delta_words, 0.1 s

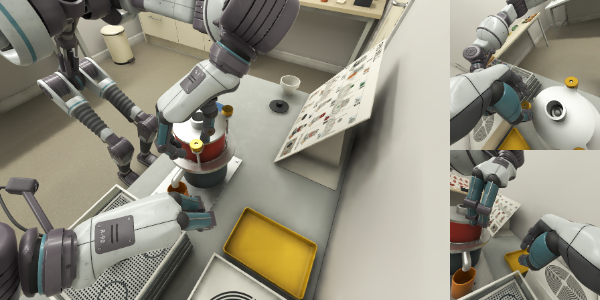R -62 360 135, 36 88 32, 89 -43 16, 15, tips 21 40 153, 30 76 154, 6 75 154. L -67 320 284, -1 100 0, 86 1 51, 37, tips 21 -28 153, 34 -86 155, 9 -86 154. Base. Camera 540, 0 77 63, 100 -1 0

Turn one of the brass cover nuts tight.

R right 0 open 1t500500500i500500500m500500500 L right 6 down 2 away 1 ccw 4 close 3t500498500i500500500m500500500 B500500500
